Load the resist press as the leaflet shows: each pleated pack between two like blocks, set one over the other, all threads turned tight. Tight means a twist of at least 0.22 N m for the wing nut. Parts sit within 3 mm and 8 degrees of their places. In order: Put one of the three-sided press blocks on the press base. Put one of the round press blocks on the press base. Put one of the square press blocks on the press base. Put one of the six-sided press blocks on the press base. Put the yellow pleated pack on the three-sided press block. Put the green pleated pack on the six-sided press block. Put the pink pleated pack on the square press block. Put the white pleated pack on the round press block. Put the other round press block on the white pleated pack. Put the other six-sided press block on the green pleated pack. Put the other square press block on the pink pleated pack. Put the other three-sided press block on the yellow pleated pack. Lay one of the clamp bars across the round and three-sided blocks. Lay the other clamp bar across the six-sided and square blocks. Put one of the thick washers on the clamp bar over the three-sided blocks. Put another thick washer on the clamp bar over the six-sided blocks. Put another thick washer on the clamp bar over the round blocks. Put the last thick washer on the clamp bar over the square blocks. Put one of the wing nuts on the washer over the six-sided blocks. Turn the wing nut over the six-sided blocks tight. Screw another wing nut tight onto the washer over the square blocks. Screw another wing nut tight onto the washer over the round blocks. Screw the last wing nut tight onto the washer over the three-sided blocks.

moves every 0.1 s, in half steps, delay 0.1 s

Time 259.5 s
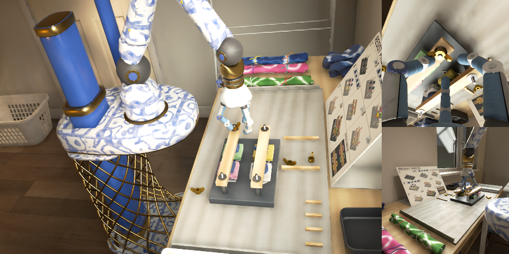C536 R508678489500600500600500496046t500471646i528516646m473516646e463558525

hold
R501500502t500496501
R501500502500498500500t500501501i498499501m501499501
R496500501500484500500t500508500i493496500m506496500
R492500502500470500500t500506500i495497500m504497500
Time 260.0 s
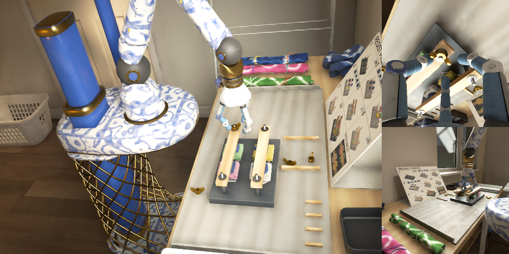C536 R508678489500600500600500501044t500471647i526515647m474515647e463558525

R493500504500462500500t500510497i488493496m512493496
R493502504501464502500t500520491i475486487m525486487
R497500503501478502500t500501501i500500501m500500501
Rt500496503i505502503m495503504
Rt500500501i496496498m500500501
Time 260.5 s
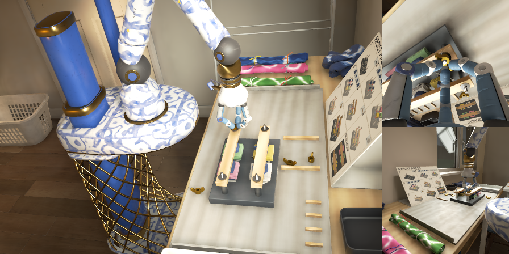C536 R507678490500600500597500525021t500481645i516510645m485509644e462557524

R499500498500506500500t500514493i481489489m517490490
R498500499499540498500t500516492i480489488m520489488e505502511
R495500495499574498500t500496502i502502502m495503503
R493500496500590500500t500500501i498498500m494504505
R493500496500594500500
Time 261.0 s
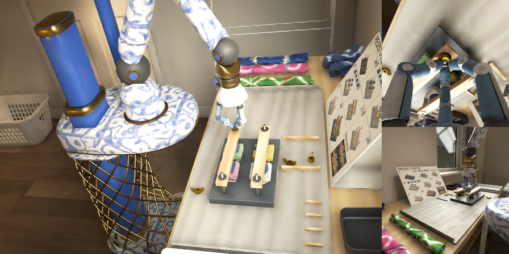C536 R506678489500600500598500480010t500486643i514508644m491505642e463557526

R491502498500594500500
R490502501500596500500t500499501i497499499m499501501
R490502503500594500500t500498502i498500500m497502502
R491502505500594500500t500497502i499500500e507506525
R491502507500594500500t500496502i499501500m496502502e510506528
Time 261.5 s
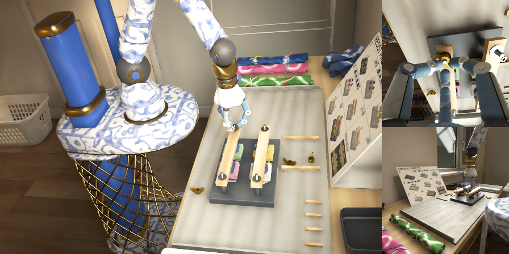C536 R504678489500600500547500412014t500487644i516508646m488507644e464558531

R494502508500594500500i499501500e510506528
R494502510500594500500t500495502e513508530
R496502509500592500500m498501501e513510532
R498502509500580500500e513510530
R500502508500562500500
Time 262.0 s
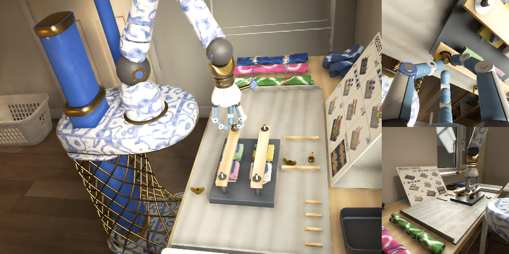C536 R502678491500600500467500406019t500487644i523506647m485508646e466560538

R504502505500534500500i494503499
R505502503500512500500
Rt500493503i492503499
hold
R504502501500498500500m499501500
R506500498500472500500t500492503i493503499m498501500
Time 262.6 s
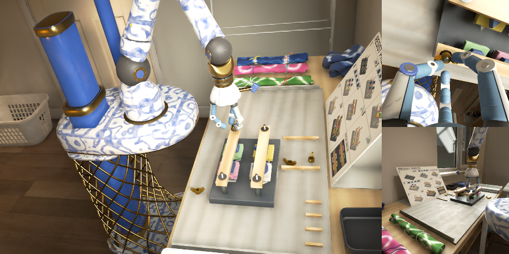C536 R501678492500600500453500411020t500488644i525506647m485509646e466560540

R505494495501444502500t500489503i496504500m496503500
R499478490501444502500t500488503i499503500m495503501
R489464484500450500500t500490502i500504500
R477466471500434500500i500503500m497502500
R470476459501412502500
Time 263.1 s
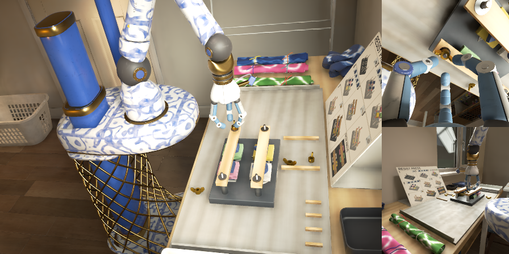C536 R500673489501600499498500400032t500476647i522511647m480512647e458556533

R468488453501402502500
R468496453501402502500
R467500455501402502500
R467504455501400502500
R467510455500400500500
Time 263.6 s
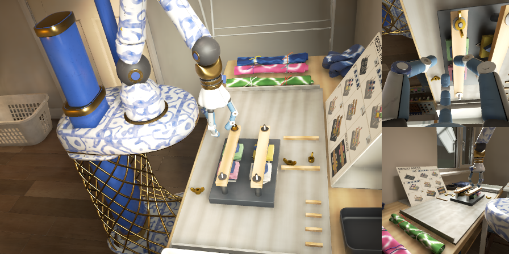C536 R492671476500600500578500437034t500475647i521512647m478513646e453554523

R468512455498400501500
R468514453498398501500
R468518453499398502500e519508472
R466522454501398502500e520510469
R467524455500400500500
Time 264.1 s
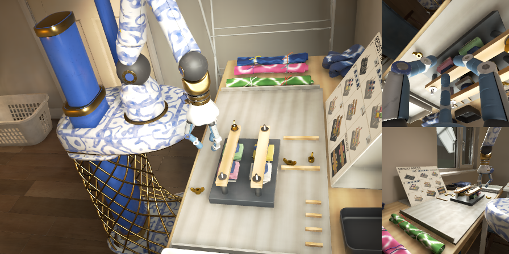C536 R483675464500600500597500526034t500475647i521512647m478513646e457556515

R467526455500400500500
R468532455498400501500
R468542455498402501500
R469550457500406500500
R477548471500434500500
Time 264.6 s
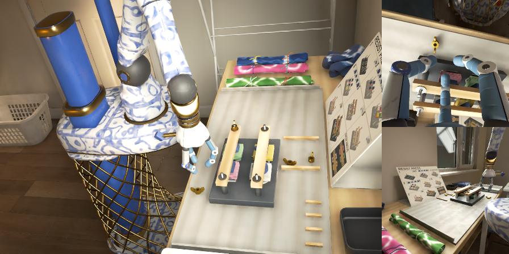C536 R474684451500600501538499593034t500475647i521512647m478513646e459561500

R487540485498464501500
R496524495498484501500
R499508498
hold
hold
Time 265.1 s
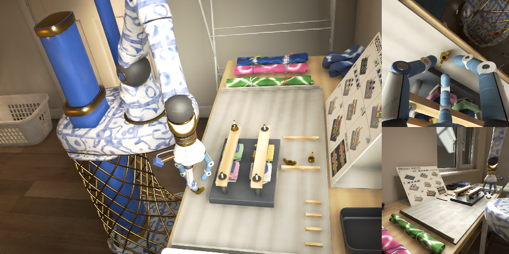C536 R472692448500600500513500599034t500475647i521512647m478513646e460564495

R500512500e497504488
R500526500e495510476
R500532500e496512470
R500530500e496512472
R500524500e496510478
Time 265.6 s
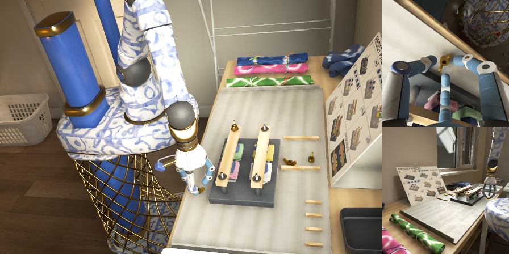C536 R472698448500600500513500599034t500475647i521512647m478513646e459566489

R500516500e498508484
R500508500
hold
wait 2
Rt500505500i495497500m504498500
hold
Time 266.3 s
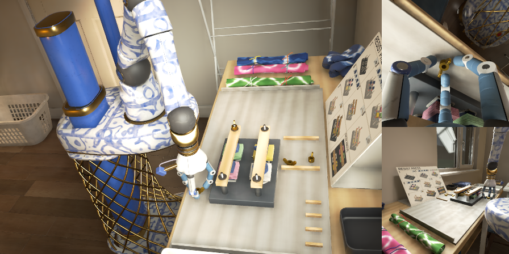C536 R472700448500600500513500599034t500475647i521512647m478513646e459567487

Rt500506500i495497500m504497500
Rt500505500i495497500m504497500
Rt500505500i495497500m504497500
Rt500506500i495497500m504498500
Rt500503500i495497500m504498500
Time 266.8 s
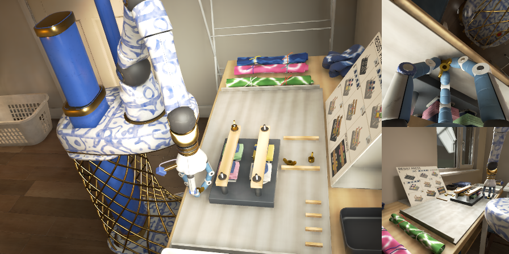C536 R472700448500600500513500599018t500483647i514508647m484509647e459567487

Rt500500499i499499499m505497500
hold
Rm505496499
Rt500505498i494497497m504497497
R500500500t500510497i488494495m508495495
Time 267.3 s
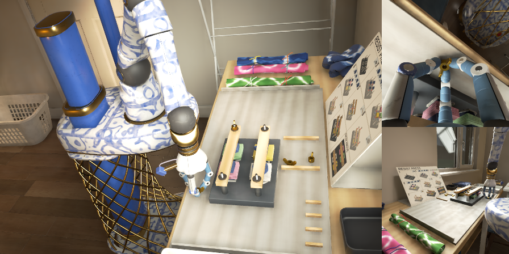C536 R472700448500600500513500599015t500482647i513507647m488507647e459567487

Rt500514495i484491492m513493492
Rm514492492
R500496500t500512494
R500492500t500508496i490493494m510493494
R500480500e484490509
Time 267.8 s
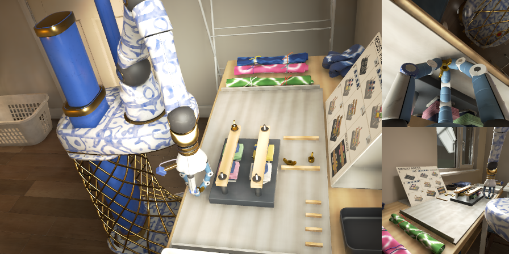C536 R472700448500600500513500599012t500485647i511507647m488508647e459567488

R502464499e476482519
R507444496500504500500i490493495m510494495
R519424493500506500500
R534416486500512500500
R548416478500518500500t500511495i488492493m512493493
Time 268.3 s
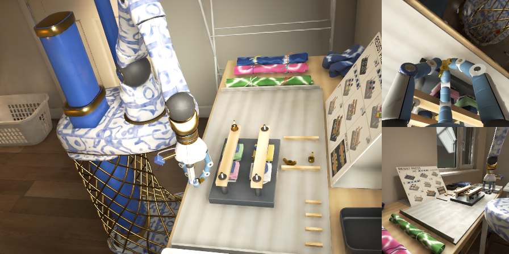C536 R475685447500600500517500599013t500484647i512507647m488507647e453560497

R563430472500524500500t500512494i487491492m513492492
R568452468500526500500i486491491
R559478473500522500500m513491492
R541500482500514500500
R523508492499508498500t500510495i488493493m511492493
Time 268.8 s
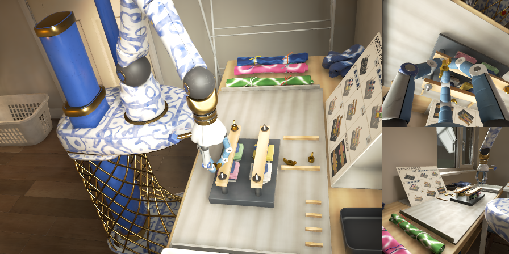C536 R490672440500600500536500593012t500485647i511506647m488507647e459562497

Rt500508496i491494495m509494495
R502502499t500509496
hold
hold
R498504501
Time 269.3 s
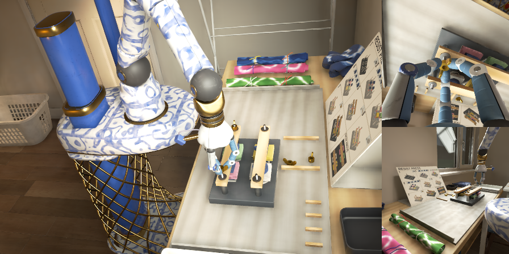C536 R492674439500600500538500592013t500484647i511506647m488507647e459563496

R498510501
R499510502
R499508502
R500508500
R500508500
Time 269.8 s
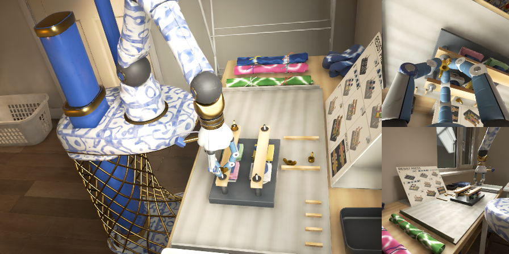C536 R492676440500600500538500592013t500484647i511506647m488507647e460563496

R500504500
hold
hold
R500506500
R500510500
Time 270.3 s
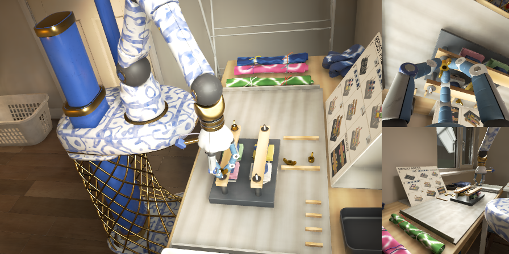C536 R492677440500600500538500592013t500484647i511506647m488507647e460564495

R500510500
R500506500500502500500
R500502500500514500500m510493494
R500502500500530500500t500511495i489493494m511492493
R500502500500556500500t500512494i487492493m512491492
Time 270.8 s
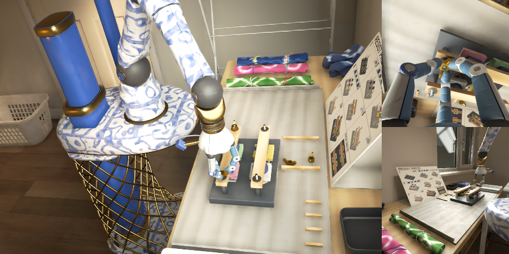C536 R492678440500600500548500588012t500484647i512505647m489508646e461564495

R500502500500580500500t500513494m512490492
R500502500500596500500
R500500500499602498500e527504515
R500500500499602498500t500512494i486494492m512489492
R500502500500592500500
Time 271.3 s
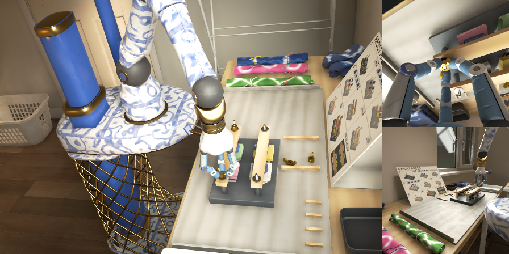C536 R492678439500600499598500521012t500485647i512505647m489508646e467565498

R498500501500556500500
R498500501500520500500
hold
hold
R502496499t500506498i493497497m506494497
R504492499t500501500i499500500m501500500
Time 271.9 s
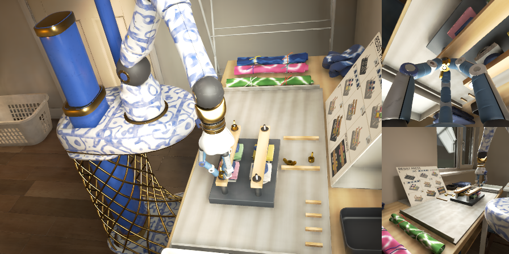C536 R492678439500600500600500495012t500485646i511506646m488508646e469566499

R509492502t500499500i501500500m499501500
R512492507500500500500t500499499i501501499m499501499
R516494512t500500498i502501499m498501499
R519498515t500500498i503502500m497502500
R526500520t500495498i509506500m492504500
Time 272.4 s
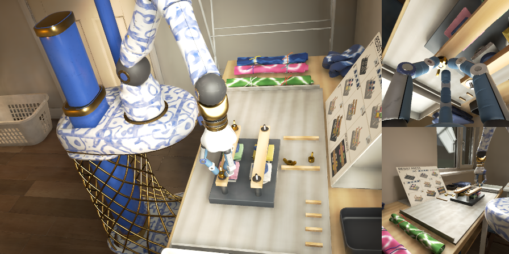C536 R495677441500600500600500495019t500479648i513507646m486509646e469565501

R534500517t500489498i513508500m488506500
R541500507t500488498i513508500m488506500
R545500491t500491499
R533500470
R515500456t500502499
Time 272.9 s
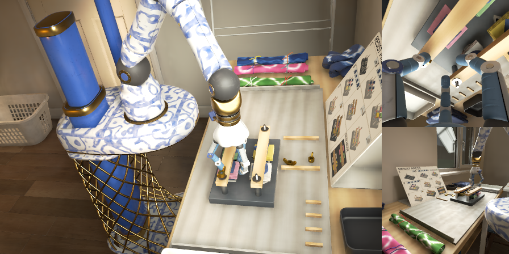C536 R504677442499600500600501496052t500460646i527516646m473516646e474568500

R490500449t500504499
R469500457t500504500
R454500484t500503501
R452500507t500501502
R463500529500500500500
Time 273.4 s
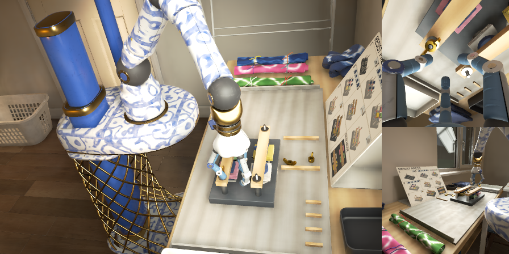C536 R499677434500600500600500495047t500469645i528516646m472516646e471568496

R481500543t500498502
R507500546
R527500538t500498501
R543500519
R547500497e529518500
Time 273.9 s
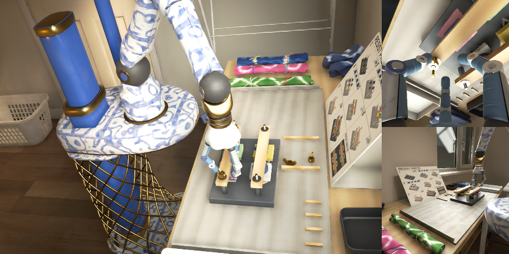C536 R499677444500600500600500495050t500465648i528516646m472516646e470566501

R538500473
R522500459t500504499
R497500453t500505498
R473500458t500505498
R458502477
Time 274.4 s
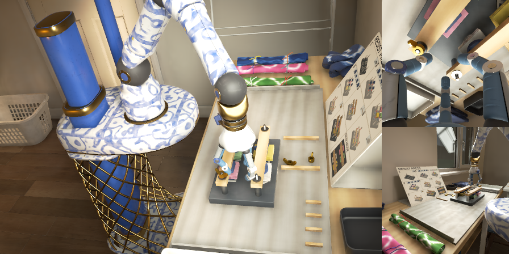C536 R504677436500600500600501495048t500469646i528516646m472516646e474570496

R452500499
R459500524t500497501
R474500541t500495502
R500500546t500494502
R522500542
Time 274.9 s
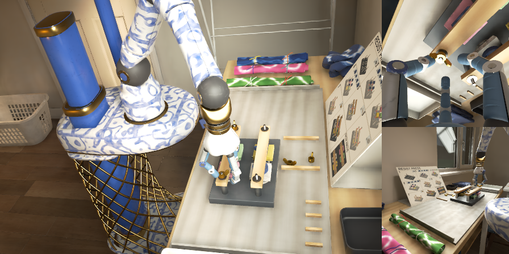C536 R495678439500600500600500495047t500470646i528516646m472516646e469566500

R540500524t500497500
R549500503502502499500
R542502480t500502499
R526502461t500505499
R503500453t500506499
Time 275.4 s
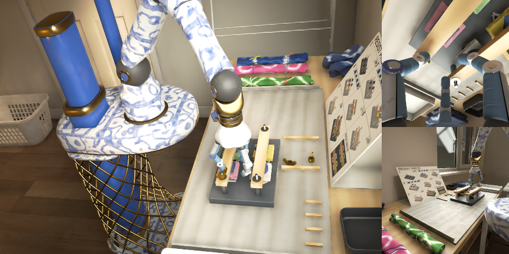C536 R505678441500600501600500494052t500463647i528516646m472516646e474569499

R481500454t500506499
R459500472t500503500
R450500493
R457500518
R471500535t500496501
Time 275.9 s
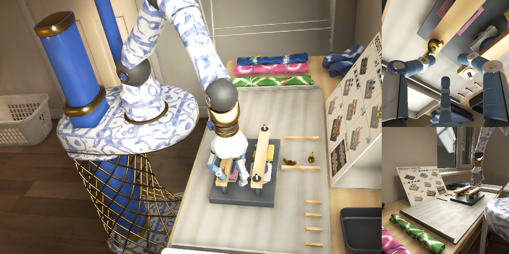C536 R498678434500600500600500494045t500473645i528516646m472516646e471568496

R494500545t500495501e495484533
R517500545t500495501e505490532
R538500531t500496501
R546500510
R543502484t500501500
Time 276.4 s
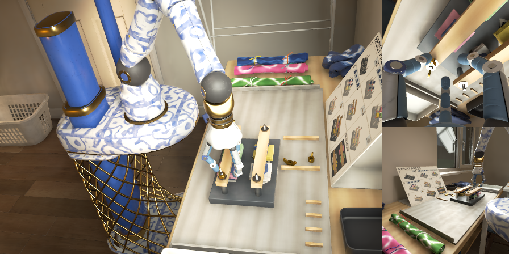C536 R500678444500600500600500495051t500464647i528516646m472516646e472567502

R532502466t500504499
R510500454t500505499
R486500452t500505499
R464500467t500504499
R453500486t500501500
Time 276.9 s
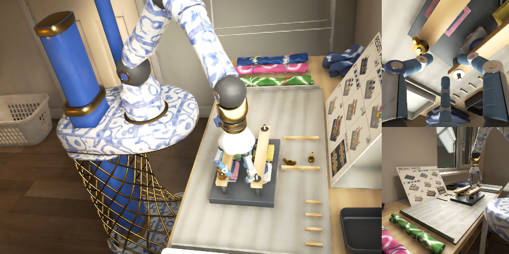C536 R503678435500600501600500494047t500470646i528516646m472516646e474571496

R458500506
R472500518t500496501
R486500516
Rt500495501
Rt500495501
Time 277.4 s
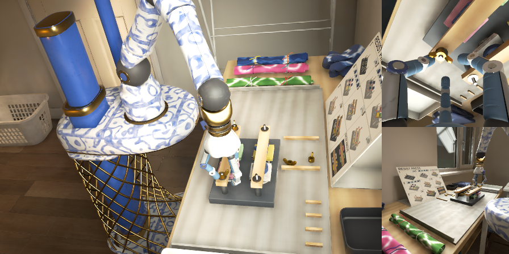C536 R496678436500600500600500495047t500470646i528516646m472516646e470568497

hold
R498500501500498500500t500501501i498499500m502499500
R496500501500486500500t500508500i493496500m506496500
R493500504500470500500t500506500i495497500m505497500
R493500504500464500500t500509497i489493496m511493496
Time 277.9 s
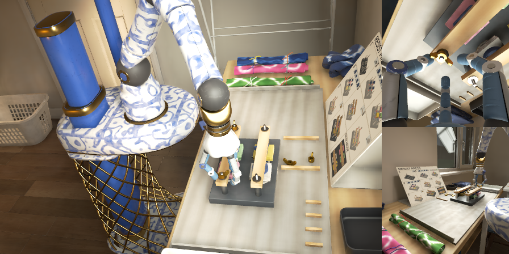C536 R495678436500600500600500502040t500473647i525514646m475515646e469567497

R495500504500466500500t500520491i475486487m525485487
R497500503500478500500t500501501i500500501m500500501
R498498501t500497503i505503503m495503504
Rt500501500i494496498m501499501
R500500500500506500500t500517492i478487487m520488488
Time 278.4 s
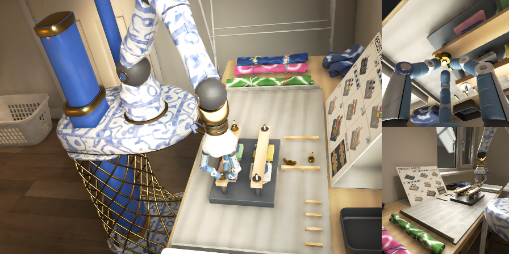C536 R494678437500600500597500523024t500480646i518510645m483510645e468566496

R498502499500538500500t500519490i476486485m524486485
R495500495498574501500t500496502i502501501m496503503
R494500493498590501500t500501500i496496498m494504505
R493500496500594500500m494504505e525508514
R491500498499594498500t500501500i495497498m498502502
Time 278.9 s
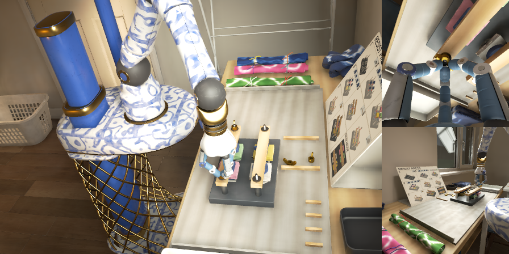C536 R493678437500600500595500470008t500487643i513508644m493503641e472568499

R492500500499594498500t500499501i497498499m497502502
R490502501500594500500t500498501i499500500m496503502
R490502503500592500500t500497502i499500500m495503502
R493502506500592500500t500496502i499501500m496503502
R494502508500592500500i498501500m496502502e526512520
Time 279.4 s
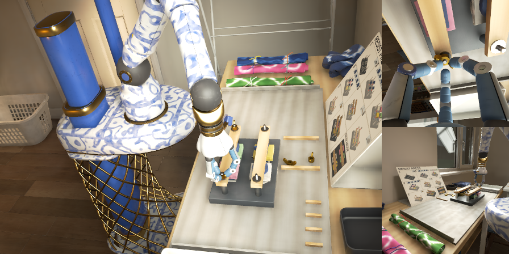C536 R491678437500600500538500408014t500487644i517508645m489507644e476569502

R494502510500592500500t500495502i498501500e529514523
R497502511500590500500i497502500m498501501
R499502511500578500500
R503502510500560500500t500494503
R504502505500536500500
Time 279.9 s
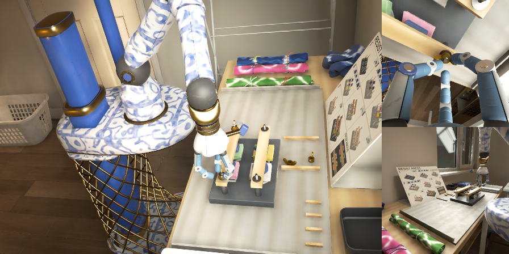C536 R489678439501600500462500408020t500487643i524506647m486508646e482572507

R505502503m499501501
hold
Ri491504499
R506502500502496501500i492502500
R506500498502470501500t500492503i493503500m498501500
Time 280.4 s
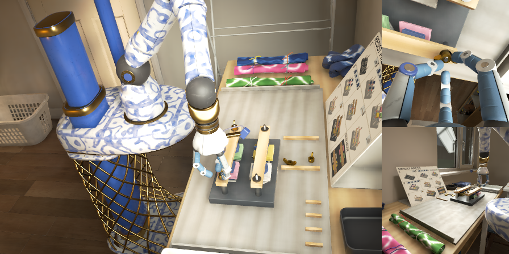C536 R489678439500600499453500412021t500488644i525506647m485509647e482572508

R508496498500446500500t500489503i495504500m496502500
R513480502500458500500t500488503i498505499m494503500
R526466509500480500500t500489502
R555466520500490500500t500492501i500503499
R583474530500488500500t500497500i500502500
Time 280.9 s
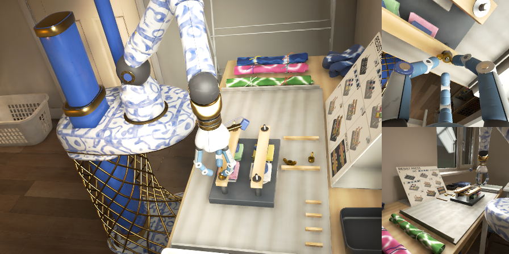C536 R493673440500600499480499402032t500476646i521511646m479512647e480569510

R600486538500486500500t500501500
R608498542502486499500e535522528
R612510543502486499500t500501500e542530523
R612516543500484500500e541534520
R610522542499484498500e540538516
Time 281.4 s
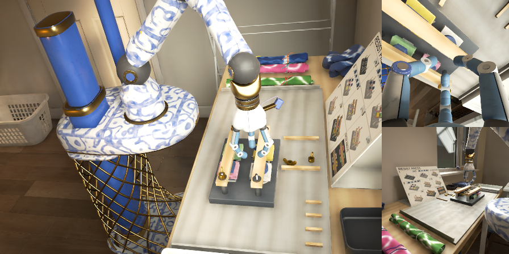C536 R521672451499600500492500400033t500475646i521512646m478512647e489576517

R608528542499486498500
R605536541499486498500
R602544538499486498500
R591550535501488498500
R575556529501490498500
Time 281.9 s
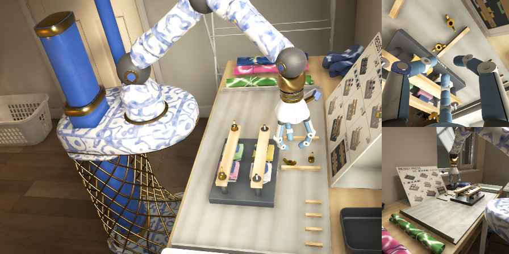C536 R549681462499600500506500400033t500475646i521512646m478512647e501590518

R547550518
R523540506499498498500
R509522502499498498500
hold
hold
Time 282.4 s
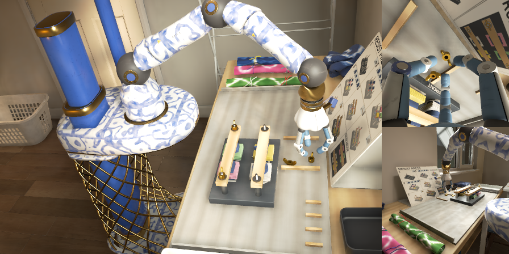C536 R558692466499600500510500400033t500475646i521512646m478512647e505597518

hold
R499514498
R499528498
R499532498500498500500
R498530501
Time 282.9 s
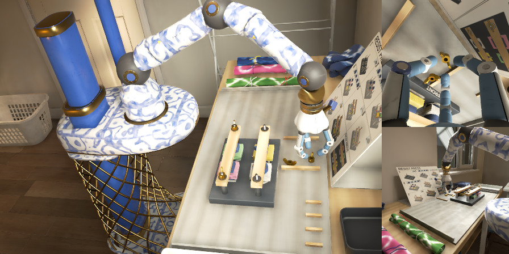C536 R558695466500600500510500400033t500475646i521512646m478512647e506599517

R500522500
R500516500
hold
hold
R500500500
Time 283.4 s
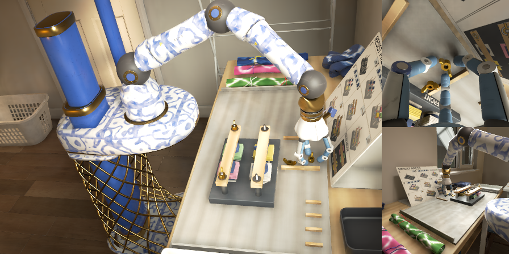C536 R558700466500600500511500401033t500475646i521512646m478512647e507601516

hold
Rt500503500i498499500m502499500
Rt500505500i496498500m504497500
hold
Rt500505500i496497500m505497500
Rt500505500i496497500m505498500
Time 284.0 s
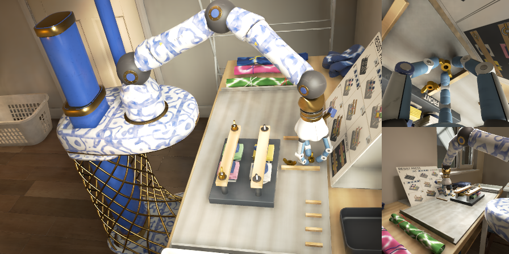C536 R558700466500600500511500401024t500480646i517510647m482510647e507601516

Rt500505500i496497500m505498500
Rt500505500i496498500m505497500
Rt500505500i498499500m505497500
Rt500499500i500500499m505497500
Rt500502499i496498498m504498498
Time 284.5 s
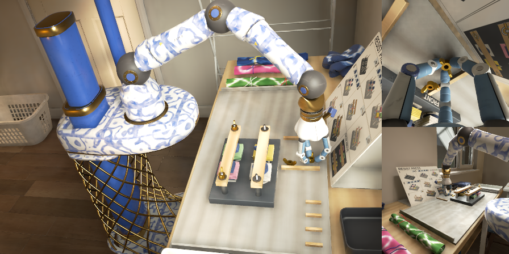C536 R558700466500600500511500401015t500485647i515509647m487507648e507601516

Rt500506497i490495496m508496495
Rt500510496i487493495m510495494
Rt500509496
R499494498i489494494
R498488499500498500500m510494494
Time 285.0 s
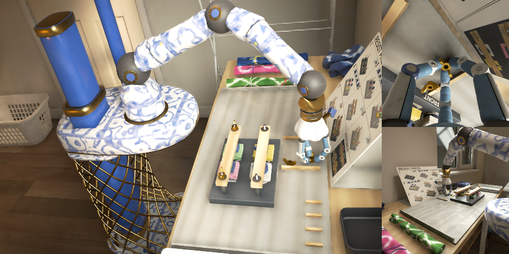C536 R558700466500600500511500401013t500486647i514508647m488507647e506600516

R488472493500490500500
R474454482500476500500e483466499
R452440464500450500500
R431432449501428502500t500509496i488493494m511494494
R418432438501414502500t500510495i487492493m513494493
